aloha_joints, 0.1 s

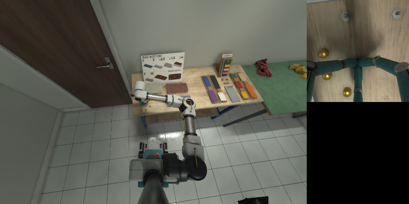R joints 84 11 -79 99 80 -100 116, 553 100 859, 0 0 -100, 87 -49 0, 1, tips 0 -8 199, 5 3 199, -6 4 199. Torso joints 276. Base. Camera 127 -3 1780, 44 0 -90, 1 -100 0
[1.471, 0.190, -1.381, 1.730, 1.392, -1.745, 2.016, 0.01, 0.000, -0.008, 0.199, 0.005, 0.003, 0.199, -0.006, 0.004, 0.199, 0.276, 0.000, 0.000, 0.000]

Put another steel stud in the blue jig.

[1.493, 0.218, -1.358, 1.786, 1.395, -1.761, 2.048, 0.00, 0.000, -0.003, 0.198, 0.000, 0.000, 0.197, 0.000, 0.000, 0.197, 0.276, 0.000, 0.000, 0.000]
